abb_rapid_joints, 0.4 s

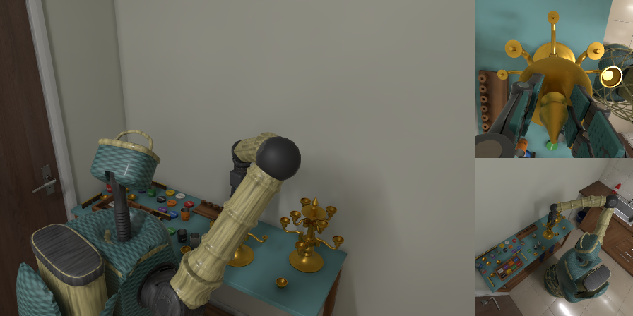R joints 156 19 43 116 -34 -62 143, 572 -23 282, 0 0 -100, -100 -2 0, 37. Torso joints 516. Camera -463 -869 1174, 68 57 -46, 66 -75 4
MoveAbsJ [156.1,18.9,42.5,115.8,-33.8,-62.2,142.7], vmax, fine, tool0;
g_MoveTo 37.4;
Set_torso [515.8];

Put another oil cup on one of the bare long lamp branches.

MoveAbsJ [157.5,19.4,43.5,113.8,-32.2,-65.7,142.1], vmax, fine, tool0;
Set_torso [516.9];
